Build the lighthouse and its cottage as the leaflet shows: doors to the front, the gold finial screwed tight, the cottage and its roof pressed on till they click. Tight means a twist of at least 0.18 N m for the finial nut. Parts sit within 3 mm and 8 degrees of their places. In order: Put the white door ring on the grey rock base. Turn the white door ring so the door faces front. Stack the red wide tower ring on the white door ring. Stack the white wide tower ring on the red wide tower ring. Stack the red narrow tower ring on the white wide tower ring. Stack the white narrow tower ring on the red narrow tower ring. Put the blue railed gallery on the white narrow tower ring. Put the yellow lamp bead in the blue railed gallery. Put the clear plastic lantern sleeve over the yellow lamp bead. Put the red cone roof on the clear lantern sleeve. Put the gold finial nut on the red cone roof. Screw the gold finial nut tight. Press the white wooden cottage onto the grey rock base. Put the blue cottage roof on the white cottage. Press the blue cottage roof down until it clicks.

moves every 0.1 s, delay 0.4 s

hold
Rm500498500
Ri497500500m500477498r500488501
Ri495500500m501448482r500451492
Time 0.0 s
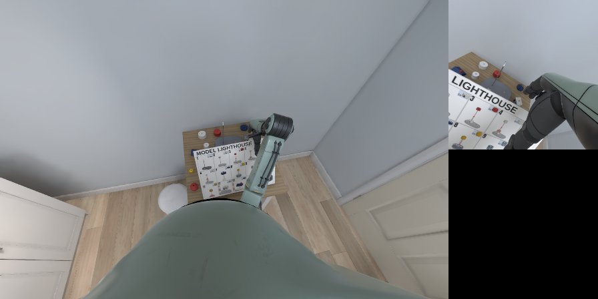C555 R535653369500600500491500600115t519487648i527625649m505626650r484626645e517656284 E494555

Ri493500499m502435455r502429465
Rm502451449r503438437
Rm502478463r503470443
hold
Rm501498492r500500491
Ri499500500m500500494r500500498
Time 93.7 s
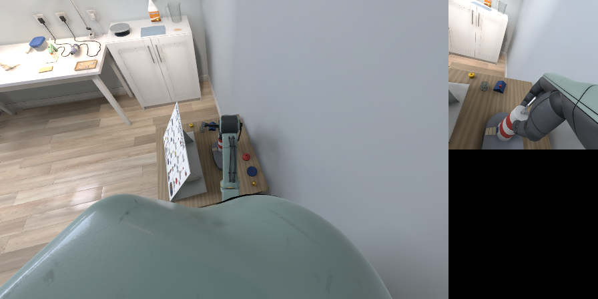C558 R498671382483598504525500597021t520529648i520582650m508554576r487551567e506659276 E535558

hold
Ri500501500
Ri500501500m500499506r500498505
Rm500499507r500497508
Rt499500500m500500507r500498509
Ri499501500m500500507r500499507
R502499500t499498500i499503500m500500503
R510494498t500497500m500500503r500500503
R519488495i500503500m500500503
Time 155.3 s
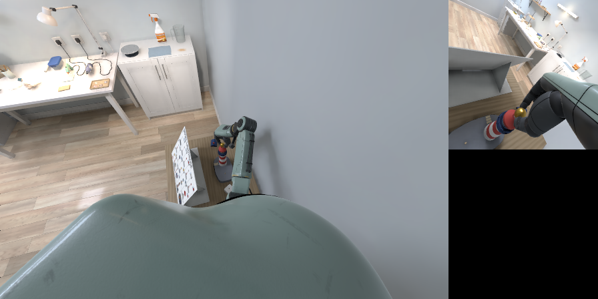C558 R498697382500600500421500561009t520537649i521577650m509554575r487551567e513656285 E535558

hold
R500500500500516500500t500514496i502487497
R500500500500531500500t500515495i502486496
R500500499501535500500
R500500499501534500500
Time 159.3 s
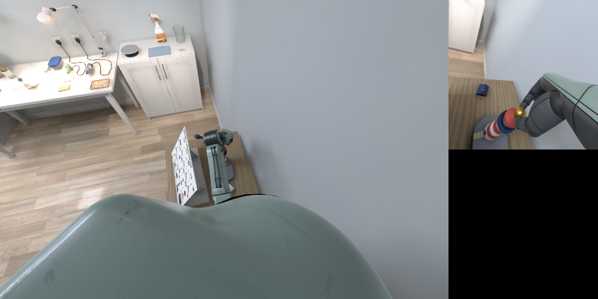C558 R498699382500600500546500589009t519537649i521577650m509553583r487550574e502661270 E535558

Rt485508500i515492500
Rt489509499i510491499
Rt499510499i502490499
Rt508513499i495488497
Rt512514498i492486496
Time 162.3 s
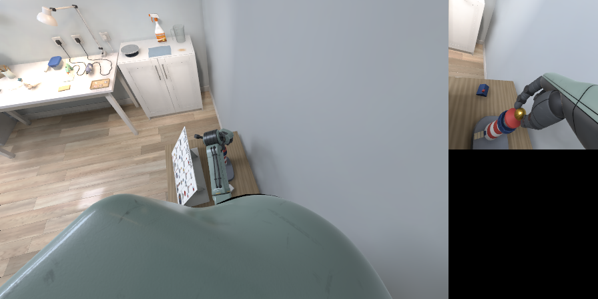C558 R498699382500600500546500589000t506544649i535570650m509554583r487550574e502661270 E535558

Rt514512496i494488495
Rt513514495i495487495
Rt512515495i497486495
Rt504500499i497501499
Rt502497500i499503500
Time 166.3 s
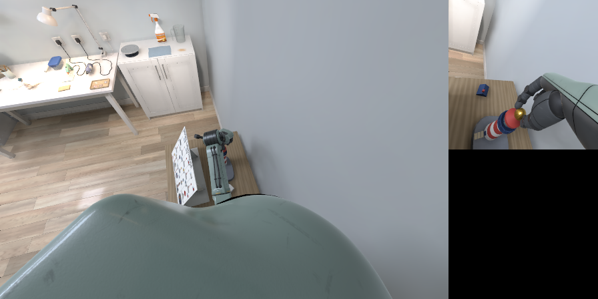C558 R498699382500600500546500589000t506543649i533571650m509554583r487550574e502661270 E535558

Rt513514495i495487495
Rt511515495i497486496
Rt504499500i497501500
Rt502497500i499504500
Rt500496500i501505500
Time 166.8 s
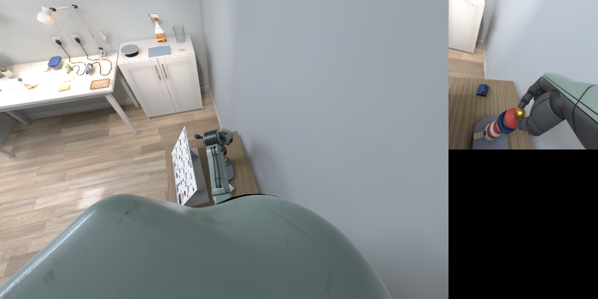C558 R498699382500600500546500589008t515538649i524576650m509554583r487550574e502661270 E535558

Rt496497499i504503499
Rt490501500i510499500
Rt485506500i514494500
Rt485509500i513491500
Rt493510499i507491499
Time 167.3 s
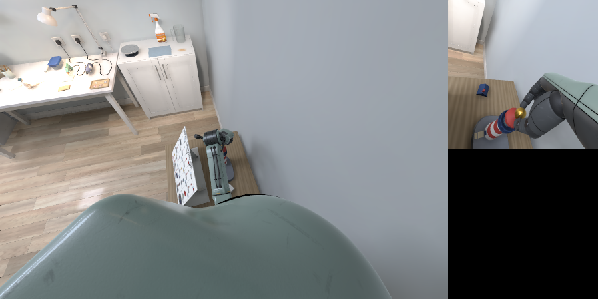C558 R498699382500600500546500589015t518534649i522581650m509554583r487550574e502661270 E535558

Rt503511499i499489498
Rt511514499i494487497
Rt512513498i493486496
Rt512508499i494491497
Rt513508499
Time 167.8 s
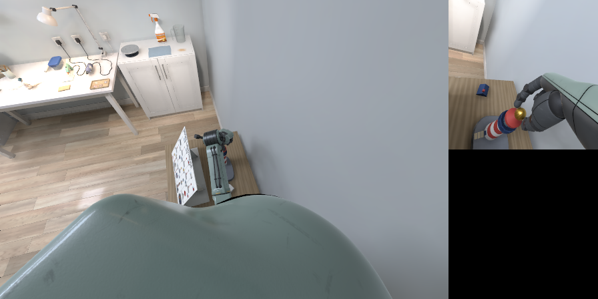C558 R498699382500600500546500589000t503544648i537570649m509554583r487550574e502661270 E535558

Rt513508498i493491496
Rt514509497i493490495
Rt514510496i493490495
Rt514512496i494489495
Rt513514495i495488495
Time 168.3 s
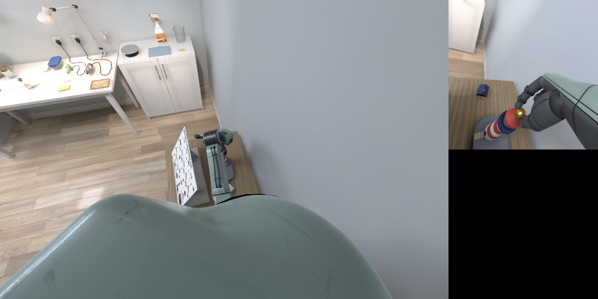C558 R498699382500600500546500589000t507543649i533571650m509554583r487550574e502661270 E535558

Rt512515495i496487495
Ri498486496
Rt502498500i498502500
Rt500495500i500505500
Rt497496500i502504500
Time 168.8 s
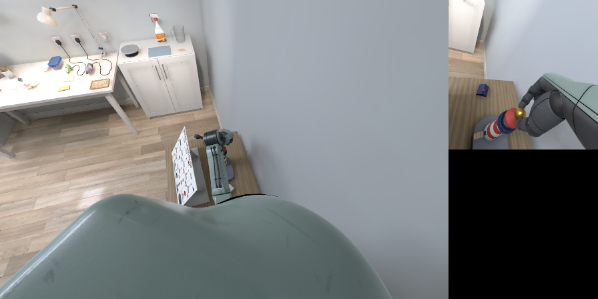C558 R498699382500600500546500589008t517538649i523576650m509554583r487550574e502661270 E535558

Rt492499500i508501500
Rt486504500i513496500
Rt484508500i514492500
Rt489509500i510491500
Rt499511499i502491499
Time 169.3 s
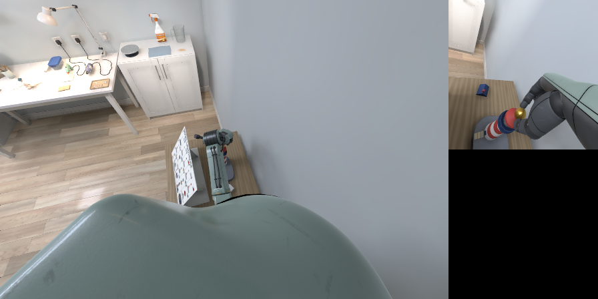C558 R498699382500600500546500589015t517533649i523580650m509554583r487550574e502661270 E535558

Rt508513499i495488497
Rt512514498i492486496
Rt513508499i494490497
hold
Rt514508499i495491496
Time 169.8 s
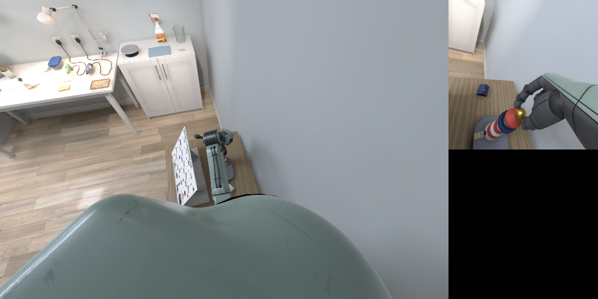C558 R498699382500600500546500589000t503545649i536570649m509554583r487550574e502661270 E535558

Rt514509497i494490495
Rt514510497i493490495
Rt514511496i493489495
Rt514513495i494488495
Rt513514495i496487495
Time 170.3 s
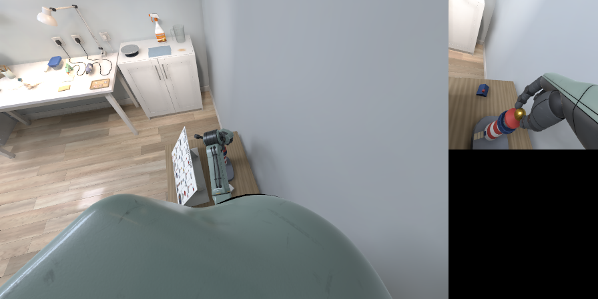C558 R498699382500600500546500589002t507542649i532572650m509554583r487550574e502661270 E535558

Ri498486496
Rt502499500i497501500
R499500500t501496500i499504500
Rt500496500i500505500
Rt496498500i505502500
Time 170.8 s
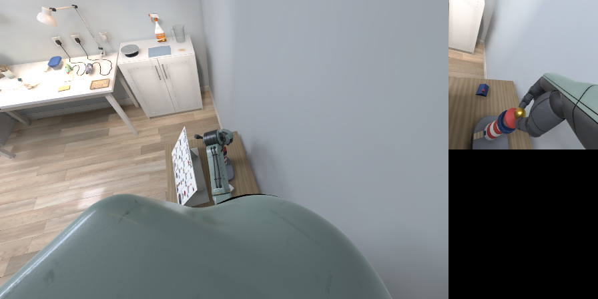C558 R498699382500600500546500589009t518537649i522576650m509554583r487550574e502661270 E535558

Rt489502500i511498500
Rt484506500i514493500
Rt486509500i513492500
Rt494510499i505491499
Rt505512499i498489498
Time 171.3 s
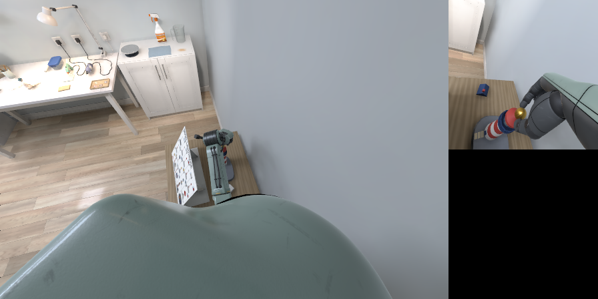C558 R498699382500600500546500589014t514534649i526580650m509554583r487550574e502661270 E535558

Rt512514498i493486496
Rt513508500i493489497
Rt513507499
Ri494490496
Rt513509497i494490495
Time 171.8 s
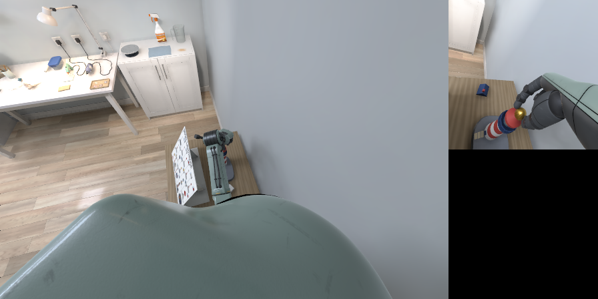C558 R498699382500600500546500589000t504545649i536569650m509554583r487550574e502661270 E535558

Rt513510497i493490495
Rt513511496i493489495
Rt514513496i494488495
Rt513514495i496487495
Ri497486495
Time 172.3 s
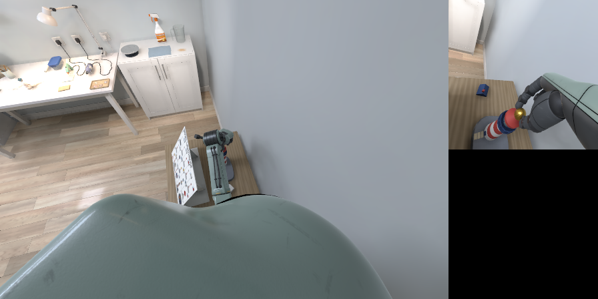C558 R498699382500600500546500589004t509541649i531573650m509554583r487550574e502661270 E535558

Rt504499500i497500500
Rt501497500i498503500
Rt501496500i500505500
Rt498497499i503503499
Rt491500500i508500500
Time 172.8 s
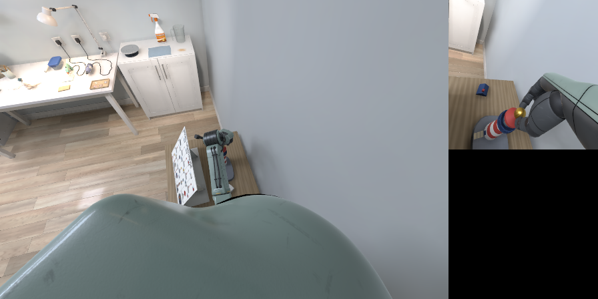C558 R498699382500600500546500589009t518537649i521576650m509554583r487550574e502661270 E535558

Rt485505500i513495500
Rt484509500i514492500
Rt491510499i509491499
Rt501511499i501490498
Rt510513499i494487497
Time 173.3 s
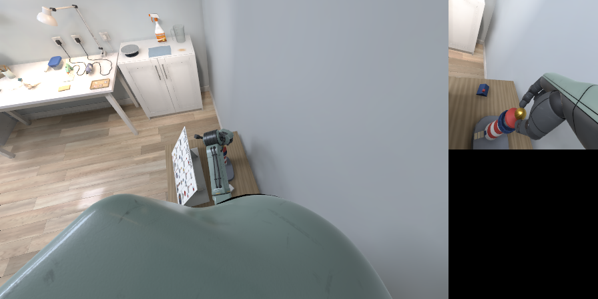C558 R498699382500600500546500589013t510534649i529579650m509554583r487550574e502661270 E535558

Rt512513498i492486496
Rt513508499i494490497
Ri495491497
Rt514508498i495491496
Rt514509498i494490496
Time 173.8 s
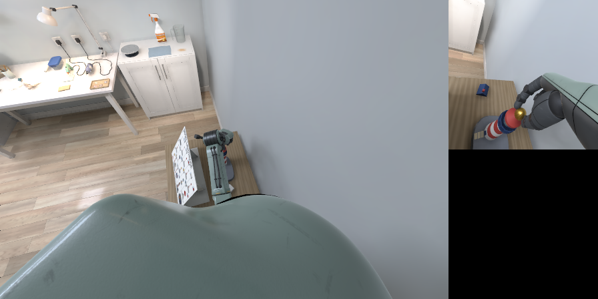C558 R498699382500600500546500589000t504545648i535569649m509554583r487550574e502661270 E535558

Rt514510496i493490495
Rt514512496i493489495
Rt513513495i494488495
Rt512515495i496487495
Ri498486496
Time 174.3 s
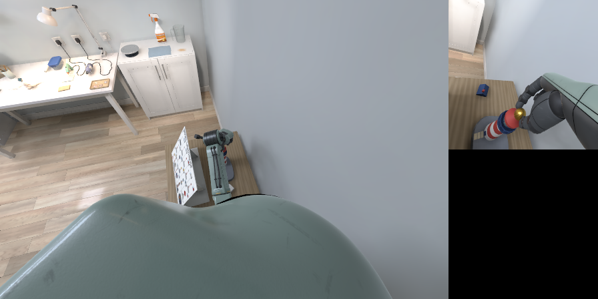C558 R498699382500600500546500589004t509540649i530573650m509554583r487550574e502661270 E535558

Rt502498500i498502500
Rt501496500i500505500
Rt498496500i501504500
Rt494498500i506502500
Rt488502500i512497500
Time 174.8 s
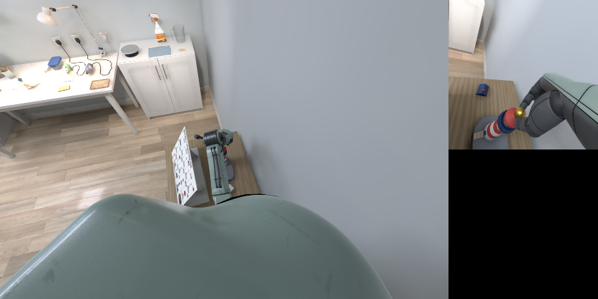C558 R498699382500600500546500589009t519537649i521577650m509554583r487550574e502661270 E535558

Rt485507500i515493500
Rt488509500i512491500
Rt496511499i503491499
Rt506513499i496488498
Rt512514498i493486496
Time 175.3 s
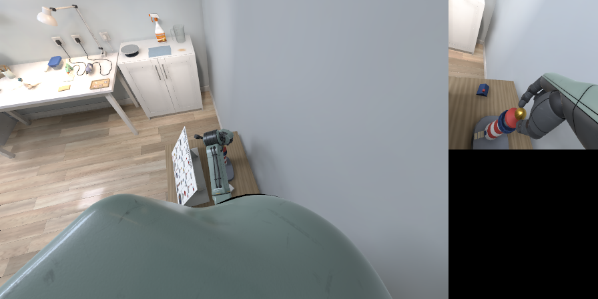C558 R498699382500600500546500589011t507536649i533578650m509554583r487550574e502661270 E535558

Rt513508500i494490497
Rt513508499
Ri494491496
Rt513509497i494490495
Rt513510497i493489495
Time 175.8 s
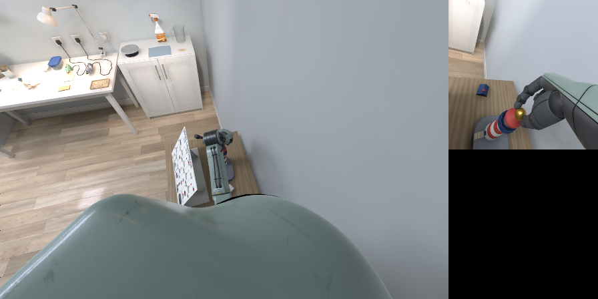C558 R498699382500600500546500589000t504545649i535569650m509554583r487550574e502661270 E535558

Rt514511496i493489495
Rt514512496i494488496
Rt513514495i495487495
Rt511515495
Rt504499499i497501499
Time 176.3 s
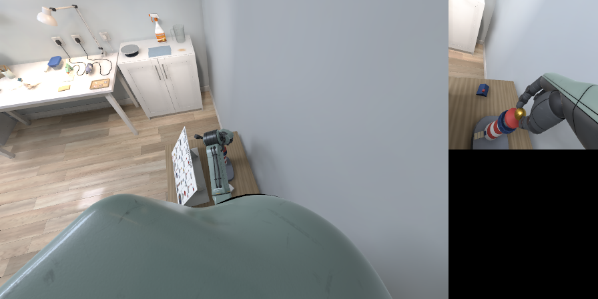C558 R498699382500600500546500589005t510540649i528574650m509554583r487550574e502661270 E535558

Rt501497500i499504500
Rt500496500i500505500
Rt497497500i504503500
R500500500t490500500i510499500
Rt485505500i514494500
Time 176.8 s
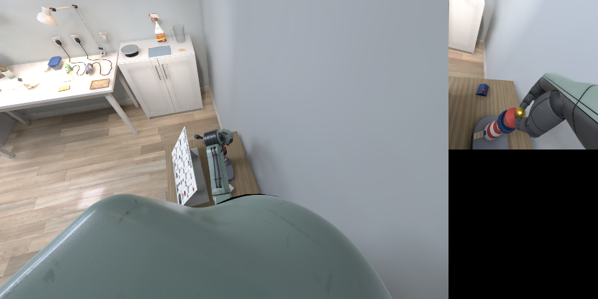C558 R498699382500600500546500589011t518536649i521578650m509554583r487550574e502661270 E535558

Rt485509500i513491500
Rt493510499i507491499
Rt503512499i499489498
Rt511514498i494487496
Rt512513498i493486496
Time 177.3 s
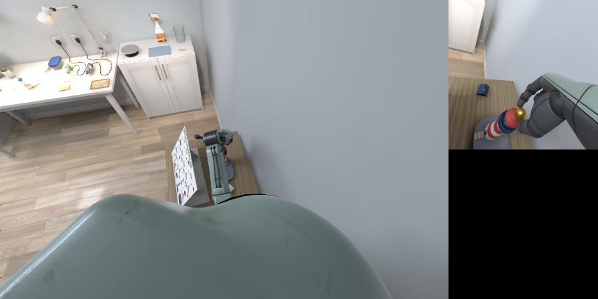C558 R497699382500600500546500589008t504537649i535576650m509554583r487550574e502661270 E535558

Rt512508499i494490497
Rt513507499i494491497
Rt514508499i494491496
Rt514509497i494490495
Rt514511496i494489495
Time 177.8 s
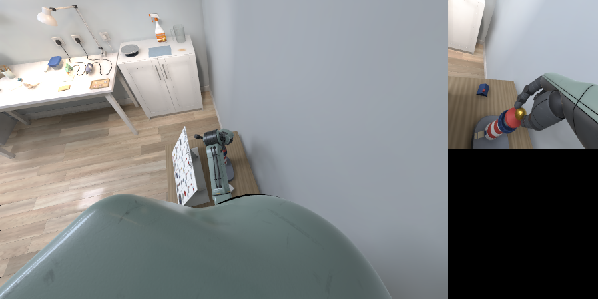C558 R498699382500600500546500589000t505545648i535569650m509554583r487550574e502661270 E535558

Rt513512495i493488495
Rt513513495i494487495
Rt512515495i495487495
Ri498486496
Rt502498500i498503500
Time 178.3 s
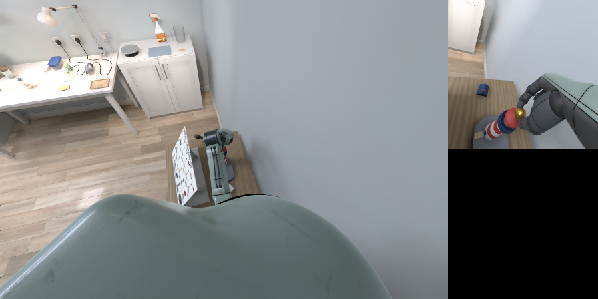C558 R498699382500600500546500589006t512539649i528574650m509554583r487550574e502661270 E535558

Rt500495500i500505500
Rt498496500i502504500
Rt492499500i507501500
Rt486504500i513496500
Rt484508500i515492500
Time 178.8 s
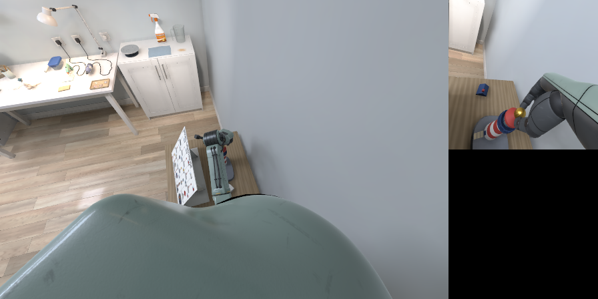C558 R498699382500600500546500589012t519536649i520579650m509554583r487550574e502661270 E535558

Rt489509500i510491500
Rt499511500i502490499
Rt508513499i495488497
Rt513514498i493486496
Rt513508499i494490497
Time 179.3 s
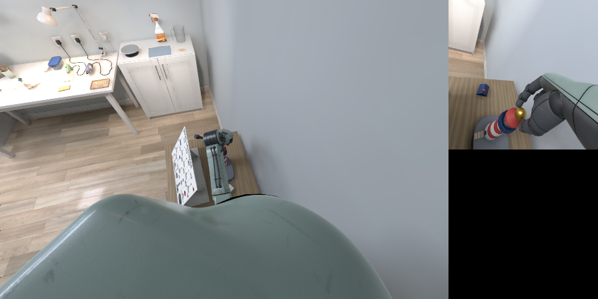C558 R497699382500600500546500589005t502539649i537574650m509554583r487550574e502661270 E535558

Rt513507499
Rt513508499i494490496
Rt513509497i493490495
Rt514510497i493490495
Rt514512496i494489495
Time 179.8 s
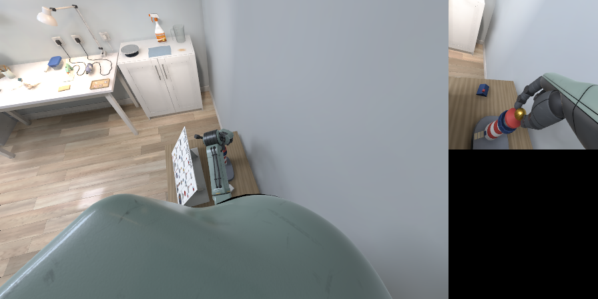C558 R498699382500600500546500589000t506544649i534570650m509554583r487550574e502661270 E535558

Rt513513495i494487495
Rt512515495
Ri497486495
Rt503499500i498501500
Rt501496500i499504500
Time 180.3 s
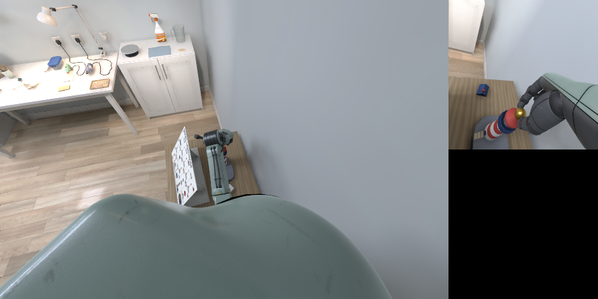C558 R498699382500600500546500589007t514538649i526575650m509554583r487550574e502661270 E535558

Rt500496499i501505500
Rt495498499i505502499
Rt489502500i511498500
Rt484506500i514494500
Rt486509500i513492500
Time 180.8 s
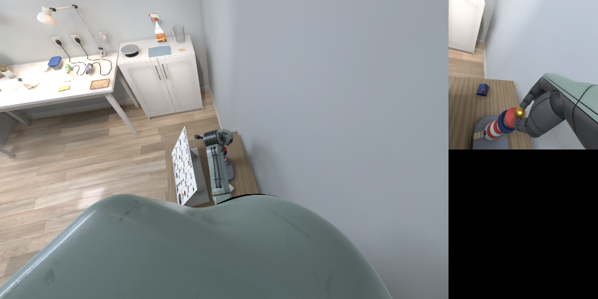C558 R498699382500600500546500589013t518534649i521580650m509554583r487550574e502661270 E535558

Rt495510499i506491499
Rt505512499i498488498
Rt512514498i493486496
Rt513508500i493489497
Ri494491497
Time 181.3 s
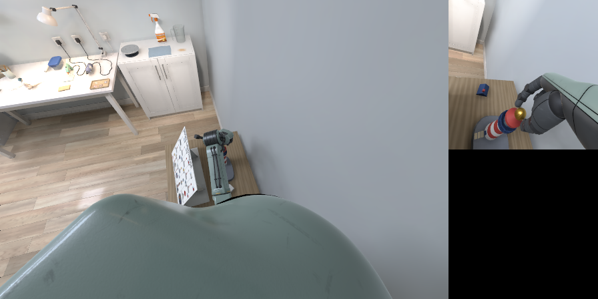C558 R498699382500600500546500589003t501541649i538573650m509554583r487550574e502661270 E535558

Rt513508499i494491496
R500501500t513509498i494490496
Rt513510497i493490495
Rt514511496
Rt514512496i494488495
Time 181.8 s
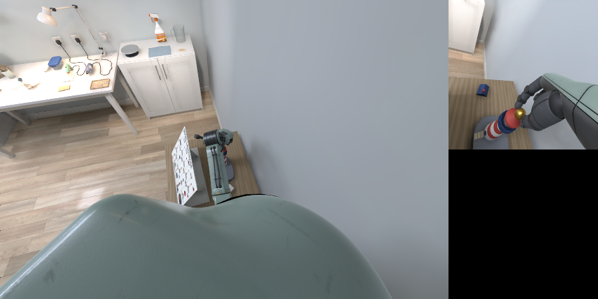C558 R498699382500600500546500589000t506543649i534571650m509554583r487550574e502661270 E535558

Rt513514495i495487495
Rt512515495
Rt504500499i496501500
Rt502497499i499503500
Rt500496500i499505500
